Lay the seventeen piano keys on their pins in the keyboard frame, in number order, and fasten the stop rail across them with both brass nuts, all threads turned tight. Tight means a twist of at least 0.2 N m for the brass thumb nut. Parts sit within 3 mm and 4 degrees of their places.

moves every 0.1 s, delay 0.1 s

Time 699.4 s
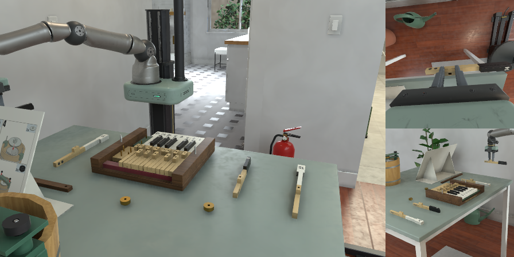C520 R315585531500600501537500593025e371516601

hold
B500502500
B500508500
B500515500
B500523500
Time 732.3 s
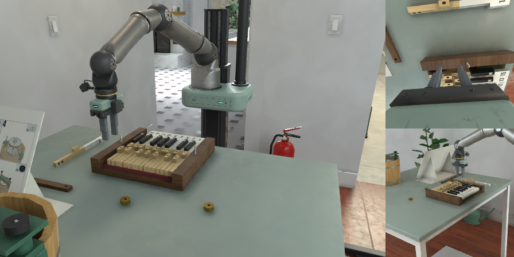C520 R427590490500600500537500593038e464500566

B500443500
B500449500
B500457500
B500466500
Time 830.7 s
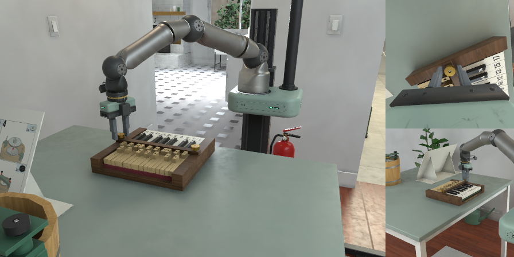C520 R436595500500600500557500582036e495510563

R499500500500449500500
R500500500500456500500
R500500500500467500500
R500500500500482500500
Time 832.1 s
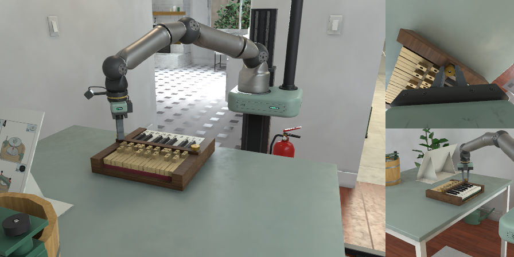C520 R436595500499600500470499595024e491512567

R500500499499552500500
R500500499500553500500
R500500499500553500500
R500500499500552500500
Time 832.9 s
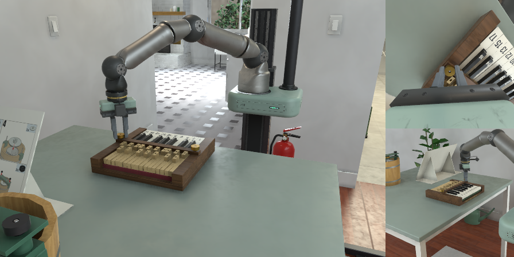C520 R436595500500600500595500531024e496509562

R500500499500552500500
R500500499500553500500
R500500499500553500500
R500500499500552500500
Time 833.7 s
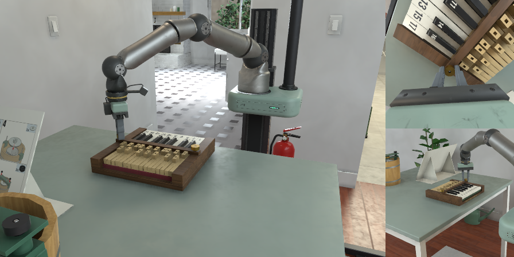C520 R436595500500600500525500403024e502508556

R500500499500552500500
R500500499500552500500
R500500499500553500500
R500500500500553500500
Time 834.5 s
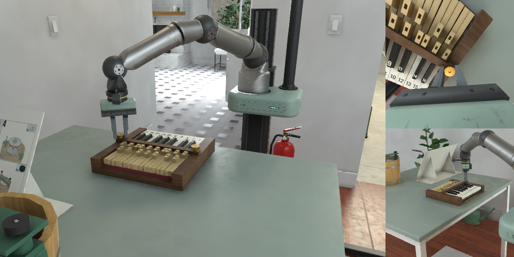C520 R436595500500600500402500481024e507510549

R500500500500543500500
R500500500500533500512
R500500499500519500500
hold
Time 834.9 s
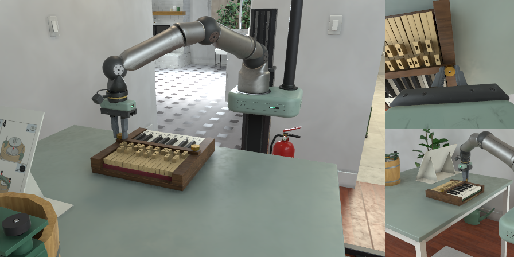C520 R436595500500600500411500545025e509511547

hold
R500500501
hold
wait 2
R500500500500477500500
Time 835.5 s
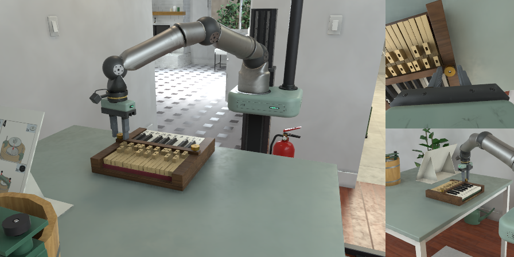C520 R436595500499600500413500550036e509511547

R500500500500454500500
R500500500500447500500
R500500500500447500500
R500500500500447500500
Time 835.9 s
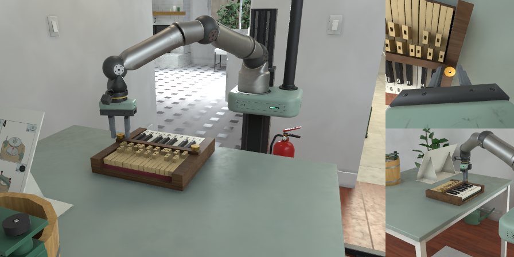C520 R436595500500600500400500496036e508510549

R500500500500447500500
R500500500500447500500
R500500500500447500500
R500500500500447500500
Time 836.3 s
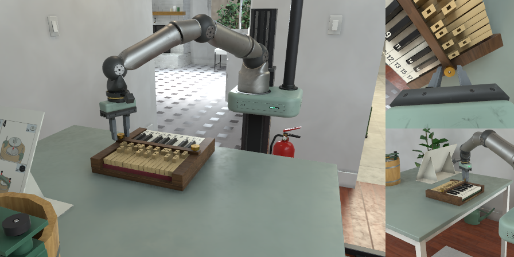C520 R436595500500600499443499418036e504509552

R500500500500447500500
R500500501500447500500
R500500500500447500500
R500500500501447500500
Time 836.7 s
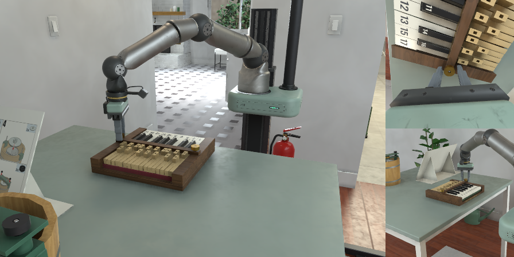C520 R436595500500600499511499401036e502508555

R500500500501447500500
R500500500500447500500
R500500500500447500500
R500500500500447500500
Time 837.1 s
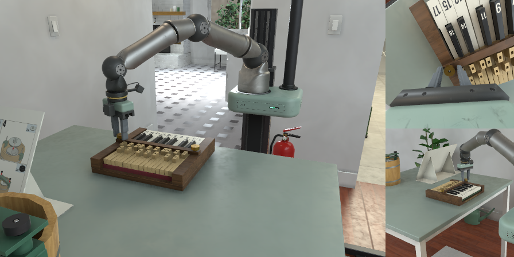C520 R436595500500600500586500449036e499509558

R500500500500447500500
R500500501500447500500
R500500500500447500500e491503509
R500500500500447500500
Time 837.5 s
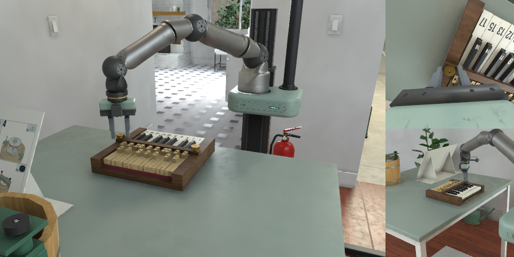C520 R436595500500600500598500519036e497509561

R499500500500449500500
R500500499500456500500
R500500500500467500500
R500500501500482500500
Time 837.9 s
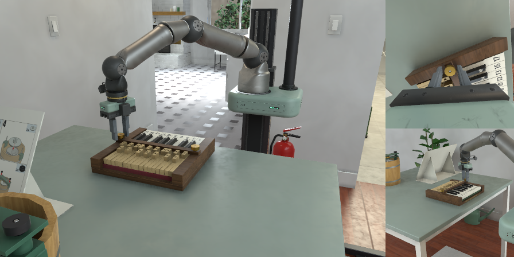C520 R436595500500600500558500582036e494510564

hold
hold
R500500499500500500477
hold
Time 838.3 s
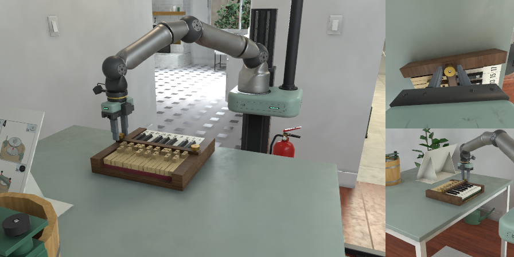C520 R436595500500600500544500590036e494510565

hold
hold
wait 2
R500500499500523500500
R500500499500546500500
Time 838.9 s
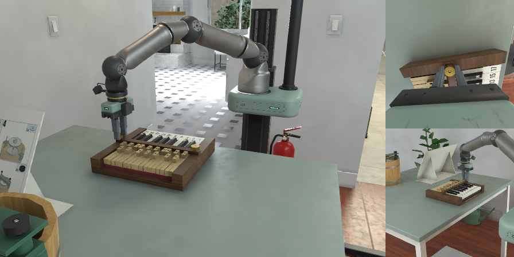C520 R436595500500600500544500590024e494510564

R500500499500553500500
R500500499500553500500
R500500499500553500500
R500500499500554500500
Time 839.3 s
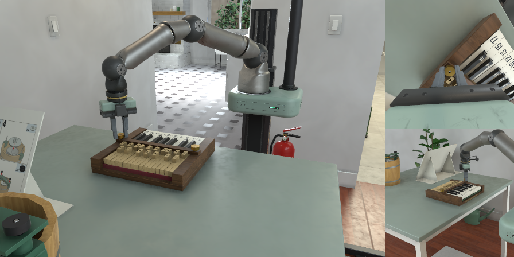C520 R436595500500600500597500526024e497509561

R500500499500554500500
R500500499500553500500
R500500499500553500500
R500500499500553500500
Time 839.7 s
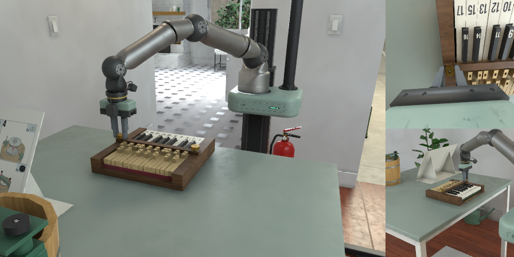C520 R436595500501600500585500448024e499509558

R500500499500554500500
R500500499500554500500
R500500499500554500500
R500500499500552500500
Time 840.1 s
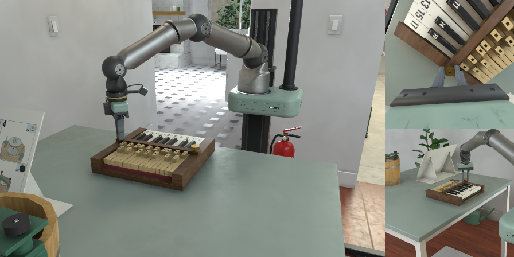C520 R436595500500600500529500404024e501509556

R500500499500544500500
R500500500500535500500
R500500500500527500500
R500500500500521500500
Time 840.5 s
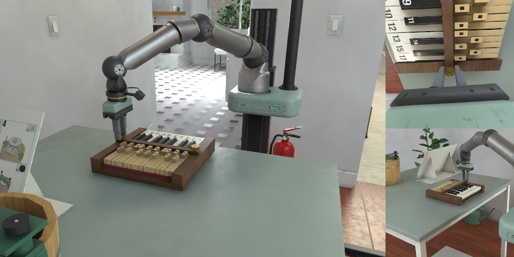C520 R436595500500600499463500407024e504509553

R500500500500518500500
R500500500500517500500
R500500500500517500500
R500500500500518500500
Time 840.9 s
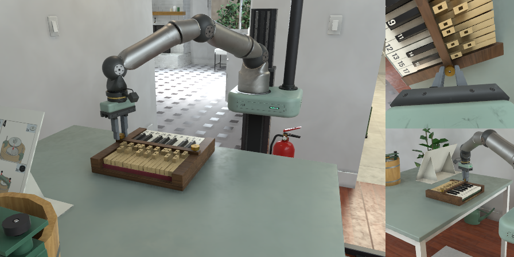C520 R436595500500600499438500422024e505509552

R500500500500518500500
R500500500500516500500
R500500500500511500500
hold
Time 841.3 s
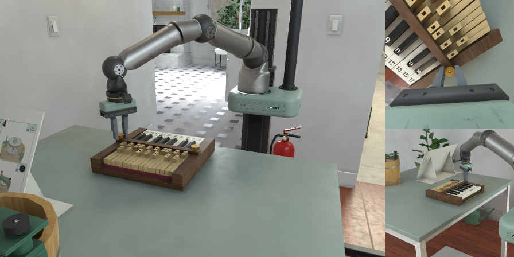C520 R436595500500600499420500440024e506509551

R500500500500498500500
R500500500500498500500
hold
hold
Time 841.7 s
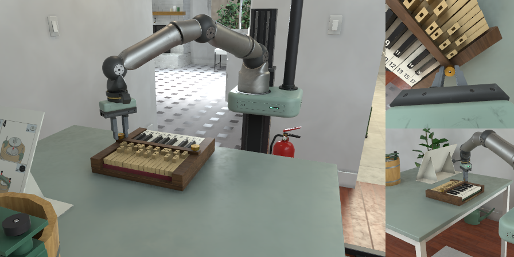C520 R436595500500600499419500441024e506509551

hold
R500500500500500500512
hold
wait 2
R500498500
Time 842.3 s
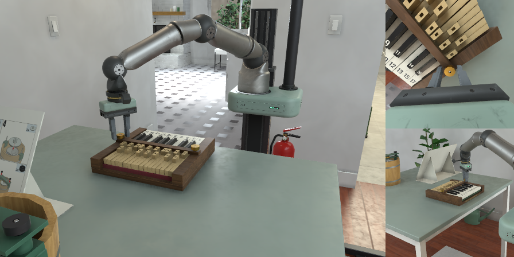C520 R436595500500600499419500441036e506509551

R500491500
R500483500500500500524
R500474500
R501467501
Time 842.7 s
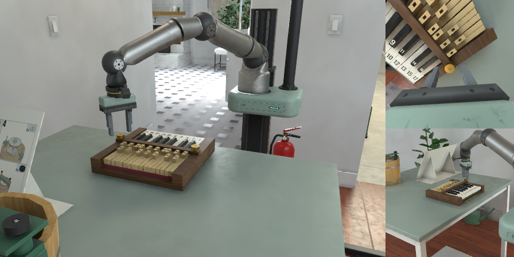C520 R436590500500600499419500441061e506507551

R502461502
R506459505
R511461510
R517466515
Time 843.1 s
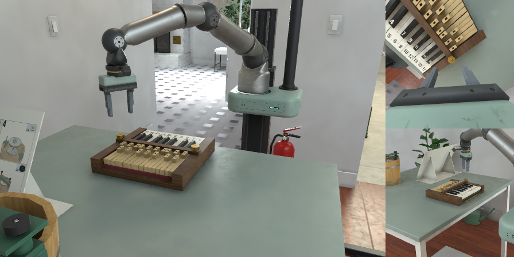C520 R438572501500600499419499441060e509499554

R521476518
R522485519
R518493516
R512497511
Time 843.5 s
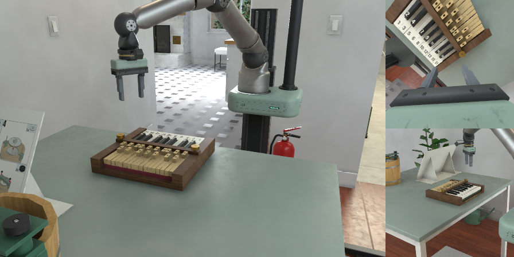C520 R447563509500600499419499441060e518483559

R506500505
hold
hold
hold
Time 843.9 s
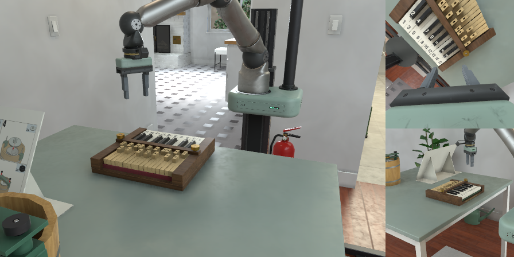C520 R449562511500600499419500441060e521479561

hold
hold
R499500500
hold
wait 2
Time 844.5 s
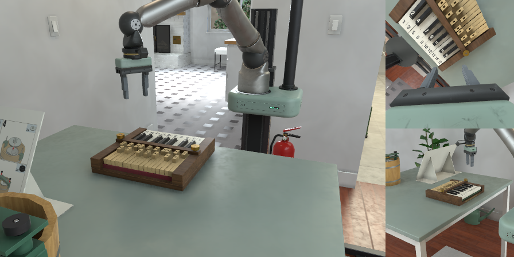C520 R449563511500600499419500441060e521479561

hold
hold
hold
hold
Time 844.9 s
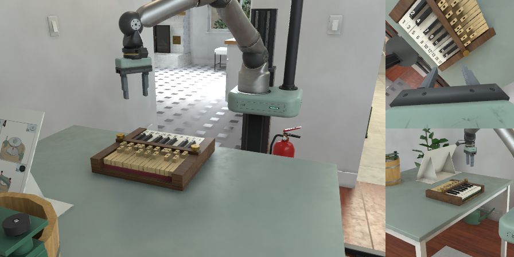C520 R449562511500600499419500441060e521479561

hold
hold
hold
hold
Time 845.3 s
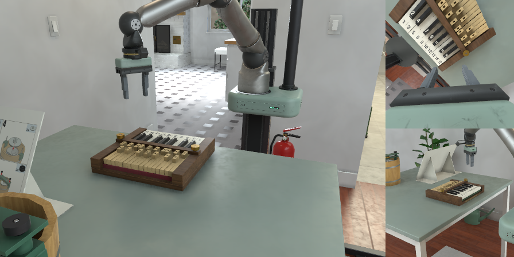C520 R449562511500600499419500441060e521479561

done
